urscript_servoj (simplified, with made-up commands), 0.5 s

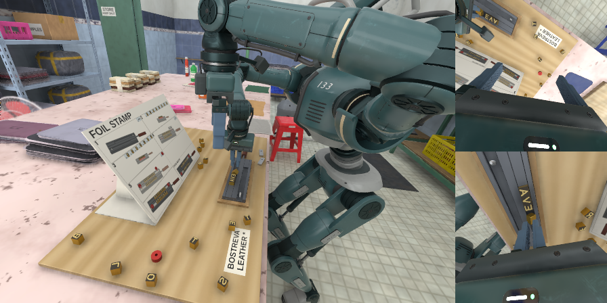R joints 99 0 -105 92 -79 84 15, 371 48 91, -4 -16 -99, 96 -27 0, 8. L joints 131 48 -112 93 -63 98 -138, 454 265 308, 0 0 -100, 0 100 0, 110. Torso joints 301. Base. Camera 476 671 480, -10 -87 -48, -99 9 6
right: servoj([1.7315, 0.0013, -1.8350, 1.6027, -1.3710, 1.4623, 0.2554])
right: rq_move(236)
left: servoj([2.2812, 0.8459, -1.9536, 1.6311, -1.1072, 1.7142, -2.4110])
left: rq_move(0)
set_torso([0.301])
set_base([0.000, 0.000, 0.0000])

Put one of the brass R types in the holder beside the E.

right: servoj([1.7046, 0.0600, -1.8077, 1.6742, -1.4282, 1.4360, -0.1864])
right: rq_move(185)
